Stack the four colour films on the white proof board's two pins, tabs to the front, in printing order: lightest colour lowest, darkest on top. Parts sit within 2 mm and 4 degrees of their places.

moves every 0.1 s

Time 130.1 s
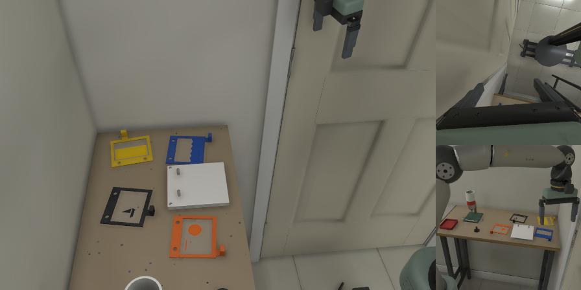C545 R568620451509599510538506407110e613562370

hold
R500500499
R500500498 B500498500
R500500496 B500496500
R500500495 B500494500
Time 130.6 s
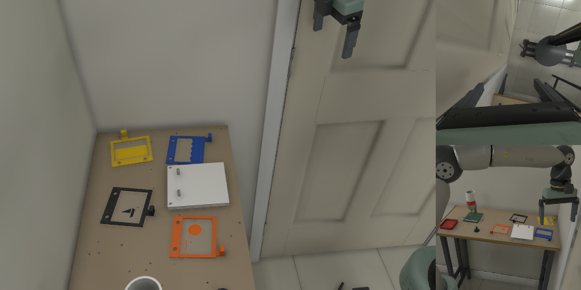C545 R568620451509599510538506407110e613562370

R501500493 B500493500
R501500491 B500491500
R501500490 B500490500
R501500489 B500489500
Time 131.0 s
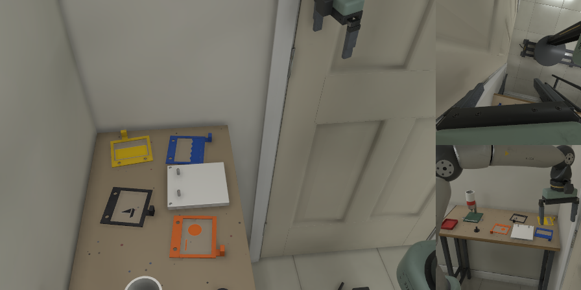C545 R568620451509599510538506408110e614560370

R501500487 B500487500
R501500486 B500486500
R501500486 B500485500
R502500485 B500485500
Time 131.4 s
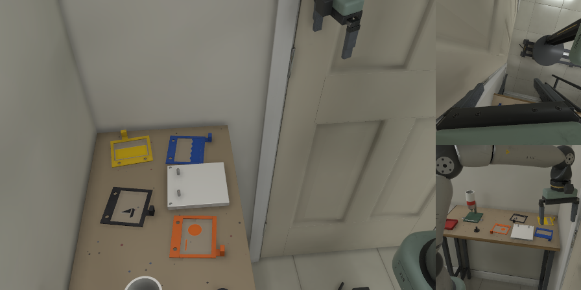C545 R568621451509599510538506407110e615558371

R502500485 B500484500
R501500484 B500484501
R501499484 B500484501
R501500484 B500484500
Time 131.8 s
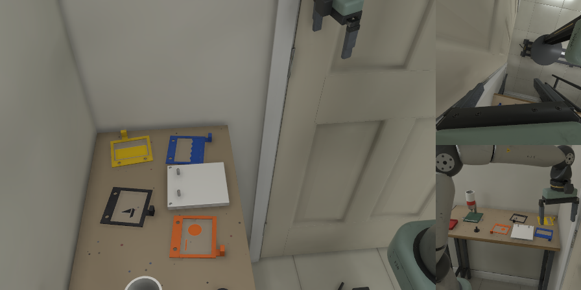C545 R568620451509599510538506408110e616557372

R502500485 B500484500
R502500485 B499485500
R501499485 B499486500
R501500487 B501487500
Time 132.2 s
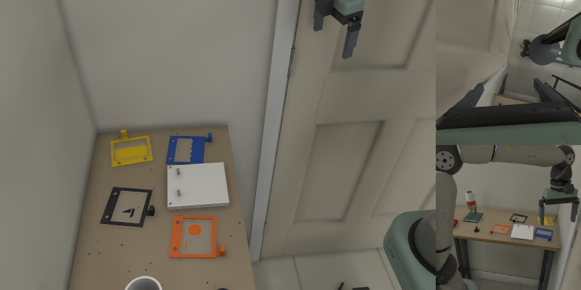C545 R569620451509599510538506408110e617555373

R500500488 B501488500
R501500489 B499489500
R502500491 B499490500
R500500492 B500492500
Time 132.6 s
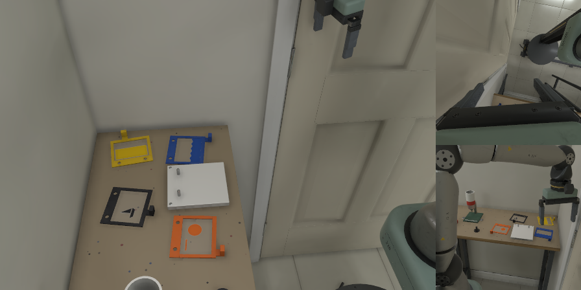C545 R568620451509599510538506408110e618555374

R500500494 B500493500
R502500495 B500495500
R500500497 B500497500
hold
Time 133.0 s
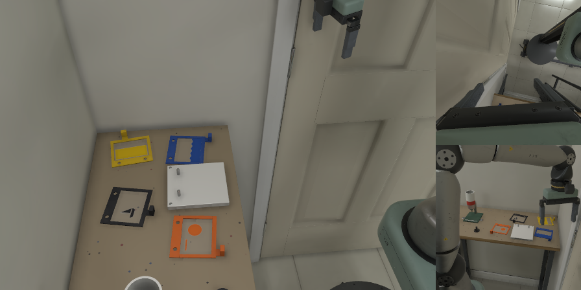C545 R568621451509599510538506408110e618554374

hold
hold
R497502499500503500500
R493504497500507500500
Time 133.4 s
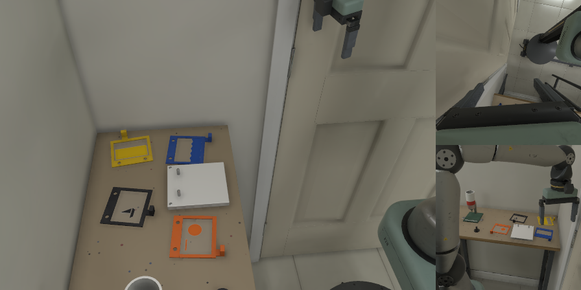C545 R568621451509599509536506407110e618554374

R486507494500512500500
R480510492499518501500
R475514490499523501500
R472516489499525501500
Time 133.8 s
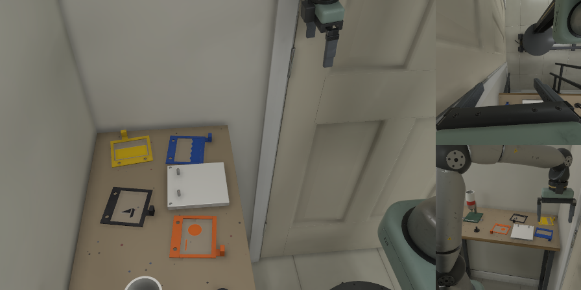C545 R559625447510599506511505401110e615555379

R470516489500526500500
R470515490500527500500
R470516490499527500500
R471516490499527500500
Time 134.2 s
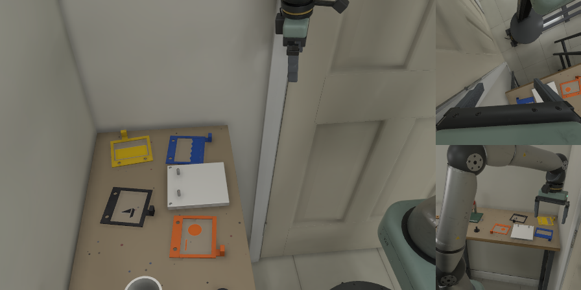C545 R546632443512599501471504404110e608557386

R470516491499527499500
R470516491499526499500
R469517492498526499500
R469516492498527499500
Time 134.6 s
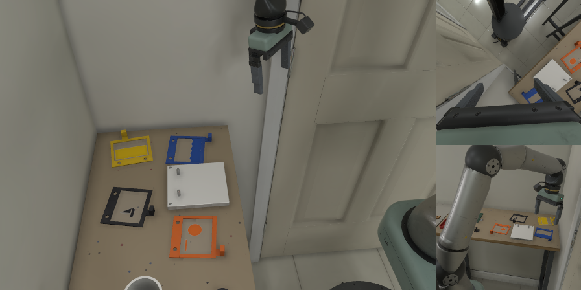C545 R533639439513599494435504424110e599562393

R469516493498527499500
R469516493497526499500e478514516
R468517494496526499500e478516517
R468517495496526499500
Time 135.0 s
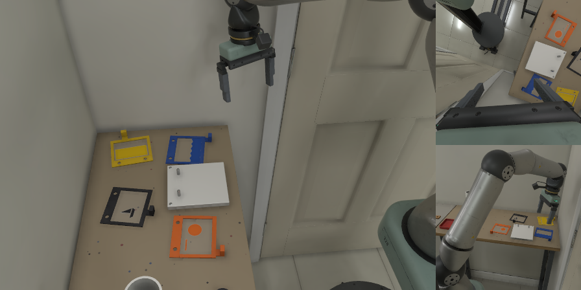C545 R519646436511598485410503456110e589568400

R467516494496526499500
R467516495495526500500
R467516496494526500500
R467516497494526501500
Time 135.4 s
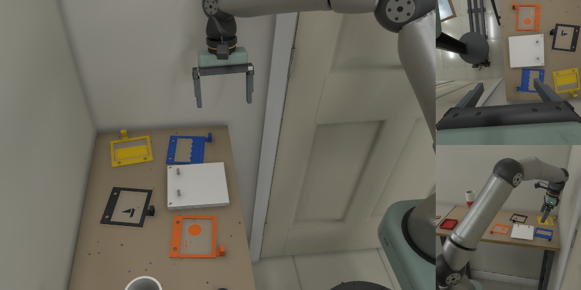C545 R505653434504596474400503494110e578576405

R465516497494526501500
R465516498493525502500
R465516499492525503500
R465516501492525504500
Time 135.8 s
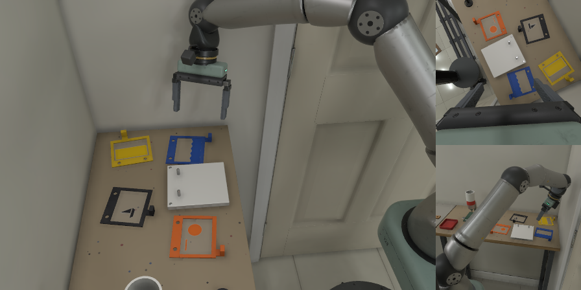C545 R489661433490593465405502532110e571584409

R464516502493525505500
R464516503493525506500
R464515504492525507500
R463515505492525508500e496512510
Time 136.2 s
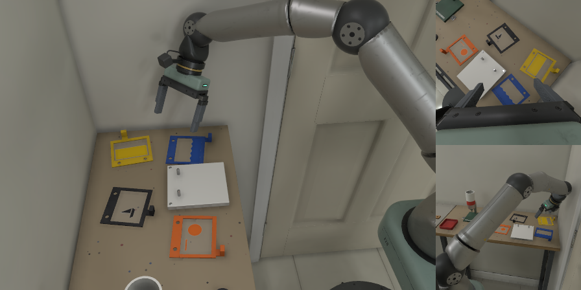C545 R473668434469587462424502565110e566591412

R463515506493524510500
R463514508494524511500
R463514509494523511500
R465514509495522512500
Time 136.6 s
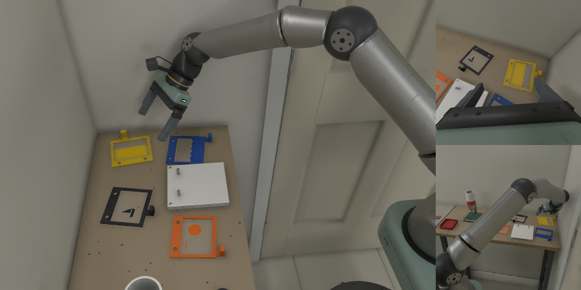C545 R457674437445577468452501588110e563596415

R471511509497519511500
R478508508498515508500
R485505505499510506500
R491503503500506504500
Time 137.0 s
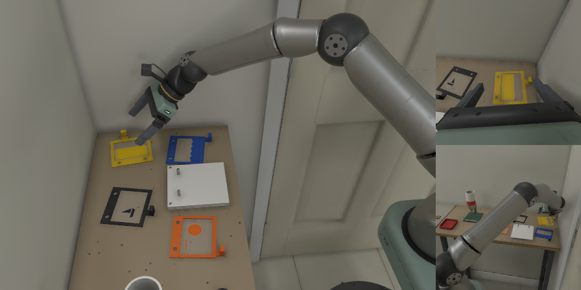C545 R446678440430568480473500596110e562600417

R496502502500504502500
R497501500
R499500500
hold
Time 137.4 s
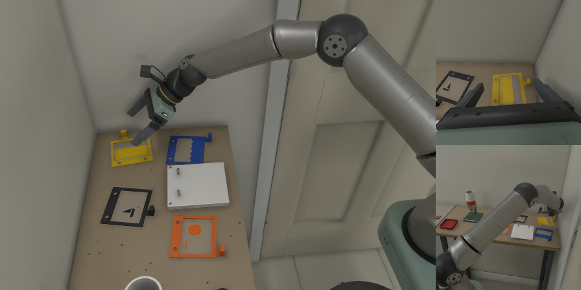C545 R445679440428567482477500597110e562600417

hold
hold
R497505503500502500480
R493510506500505500500
R488518509500507500500
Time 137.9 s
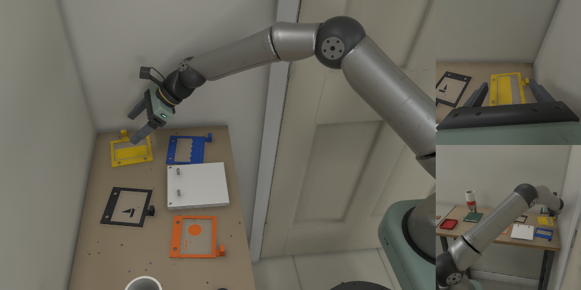C545 R444681442427567485480500598090e560602417

R485522511500509501500
R484524508500507500500
R484520503500504500500
R487515500
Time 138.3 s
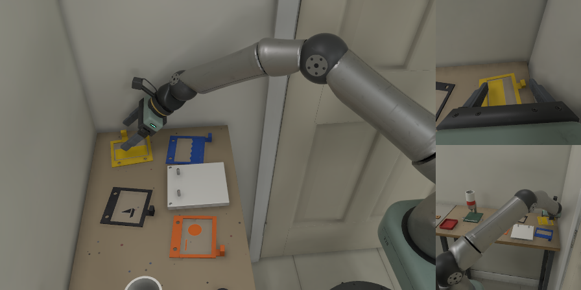C545 R437690445426567492489500599090e554611416

R492510500
R496504500
R498502500
R499500500
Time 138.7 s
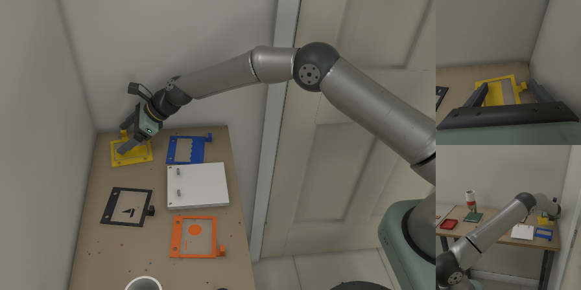C545 R434693445426567492490500599090e552614416

hold
hold
R501500497500496500492
R503500495500492500470
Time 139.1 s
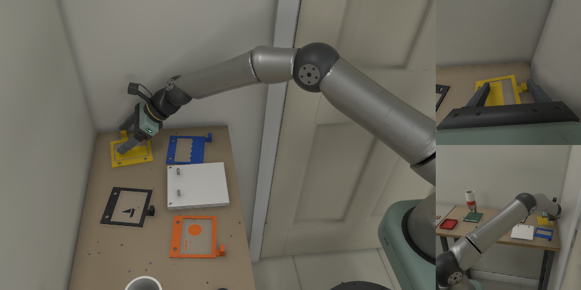C545 R435693444426567489486500599067e552615416

R504500495500492500500
R503500495500493500460
R502500497500495500460
R501500499500498500470
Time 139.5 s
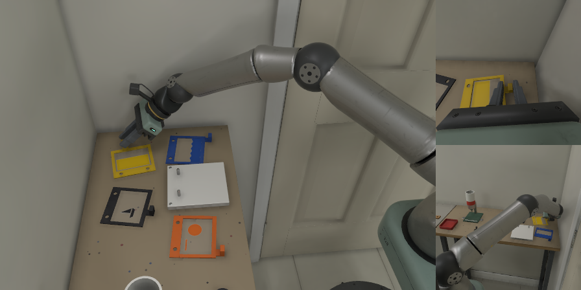C545 R436693442427567483477500597020e553616418

hold
hold
hold
R499499500
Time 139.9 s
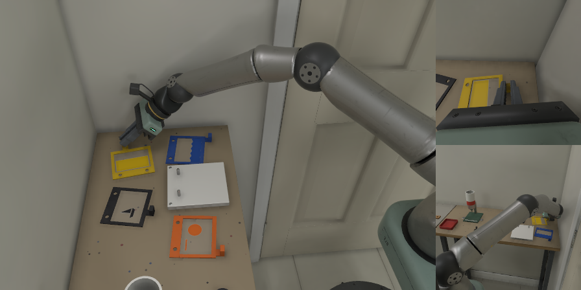C545 R436693442427567483477500597009e553616418

R499494500
R500488500
R501477500
R503468499500502500500
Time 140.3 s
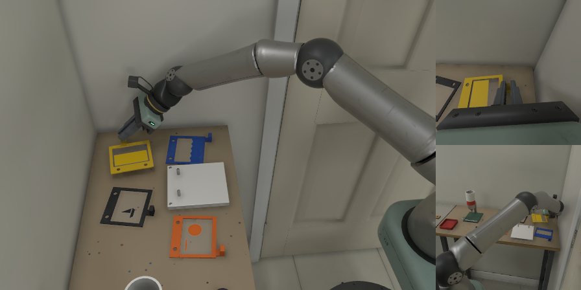C545 R436686442427566483478500597009e554613417

R509467498500507500500
R517474496500512500500
R525485493500518500500
R531494491500523499500
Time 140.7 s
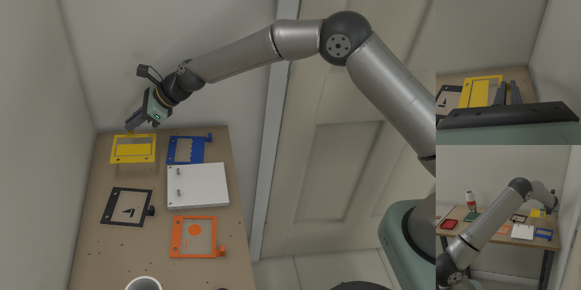C545 R444676440425566499499500600009e561596411

R534498488500525499500
R536499486500526500500
R538500486500526499500
R537500484500526499500e509475467
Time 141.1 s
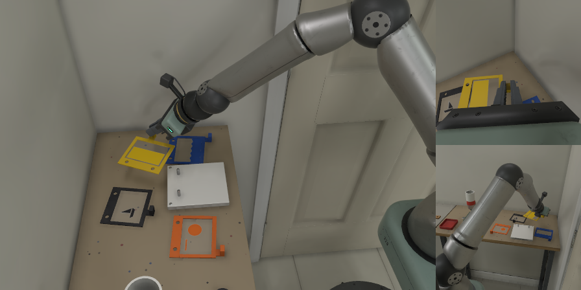C545 R460675434431566528537500593009e569581403

R536500481500526500500e505479464
R537500481500526500500e504483465
R536499479500527499500e503487468
R535500477500527499500
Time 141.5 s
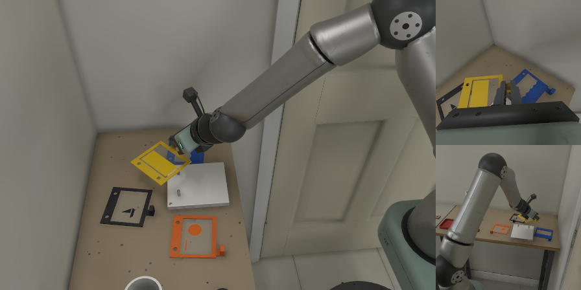C545 R477675425447566553571500571009e572573389

R534500476500526499500
R533500475500527500500
R532499473500527500500
R530500472500526499500
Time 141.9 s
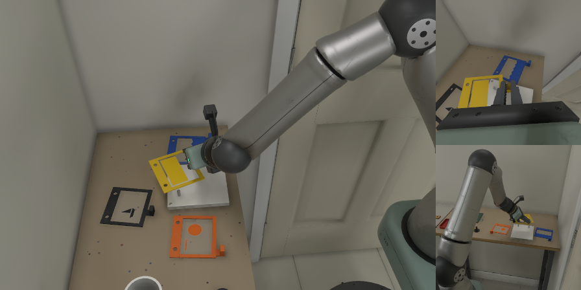C545 R492674414471566569593500538009e572571379

R526501474500524499500
R522503477500521500500
R515507483499515500500
R508511489499509500500
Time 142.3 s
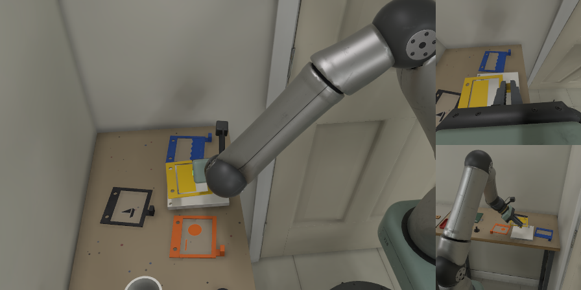C545 R501676405491567574599500512009e569573374

R502512494500505500500
R500510498
R499506500
R499504500
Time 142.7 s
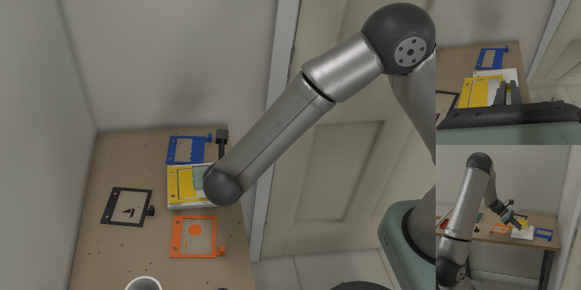C545 R501680404493566574600500509009e566575374

hold
hold
hold
R502500505
R504502511
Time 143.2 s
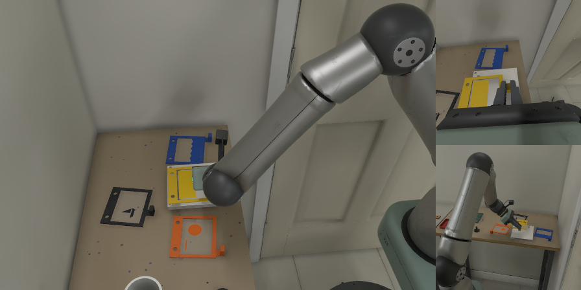C545 R501680405493566574600500509009e565575374

R505504518
R505506520500501500500
R504509514
R502511506
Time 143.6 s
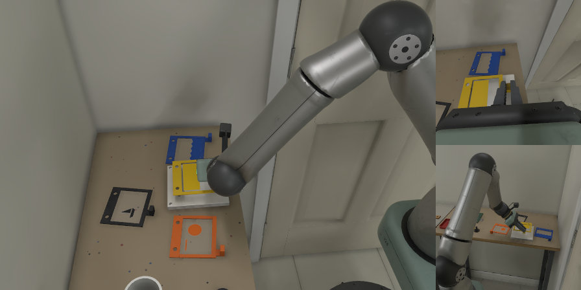C545 R503683412494567574600500508009e565576376

R501512502
R500511500
R499510500
R499508500
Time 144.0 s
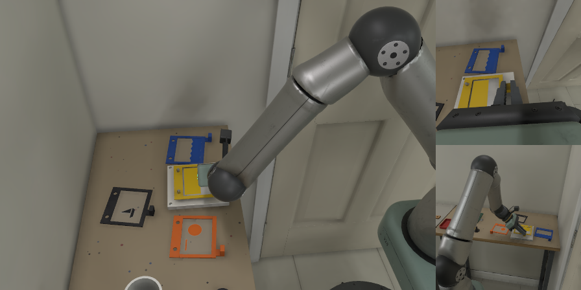C545 R503688413494566574600500508009e562578377

R499506500
hold
hold
R499501500
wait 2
R500500500
hold
